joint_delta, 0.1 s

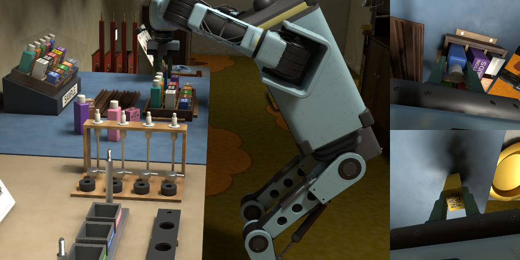R joints 121 67 -84 100 91 -96 -161, 501 -408 67, 0 -1 -100, 24 -97 1, 29. L joints 141 -8 -104 77 -66 79 -10, 460 -116 89, -1 0 -100, -100 0 1, 36. Torso joints 358. Base. Camera 298 1829 525, 2 -95 -31, -100 -3 4

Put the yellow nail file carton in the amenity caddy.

R520496513499513471509494 L527501507491526515489500 T499 B500500500
